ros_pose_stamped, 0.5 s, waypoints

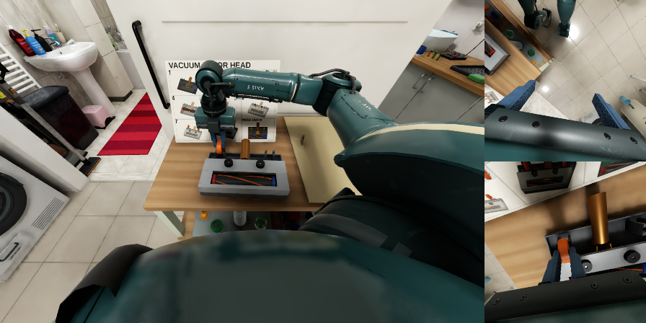R 473 -211 935, 0 0 -100, -62 -79 0, 17. L 364 203 1162, 0 0 -100, 0 100 0, 110. Base. Head -34 49. Camera 94 -44 1301, 55 -37 -75, -57 -82 0
right_pose: {position: {x: 0.4729, y: -0.2110, z: 0.9354}, orientation: {x: -0.945, y: 0.326, z: -0.001, w: 0.001}}
right_gripper: {position: 0.0169}
left_pose: {position: {x: 0.3636, y: 0.2031, z: 1.1621}, orientation: {x: 0.000, y: -1.000, z: 0.000, w: 0.000}}
left_gripper: {position: 0.1100}
base: {forward: 0.0000, left: 0.0000, turn_left: 0.000}
head: {pan: -0.601, tilt: 0.847}

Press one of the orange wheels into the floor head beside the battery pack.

right_pose: {position: {x: 0.4738, y: -0.2115, z: 0.9261}, orientation: {x: -0.947, y: 0.322, z: -0.001, w: 0.001}}
right_gripper: {position: 0.0093}
base: {forward: -0.0001, left: -0.0001, turn_left: 0.000}
head: {pan: -0.600, tilt: 0.847}
